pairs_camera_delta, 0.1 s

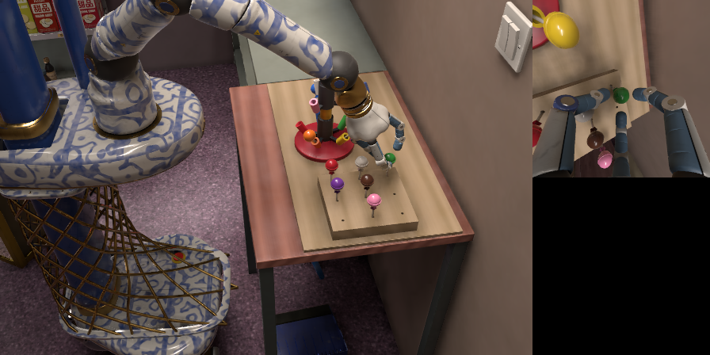R 254 -51 1215, 49 57 66, 73 15 -66, 38, tips 0 -27 146, 24 14 147, -23 13 147. Base. Camera 916, -4 -73 -69

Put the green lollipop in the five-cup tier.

position x=+8 y=+8 z=+10 rotation rx=+0.0 ry=+0.1 rz=+0.0 grip=-7 thumb thumb_x=+0 thumb_y=+4 thumb_z=+0 index index_x=-4 index_y=-3 index_z=+0 middle middle_x=+4 middle_y=-2 middle_z=+0 | base forward=+0 left=+0 turn_left=+0.0
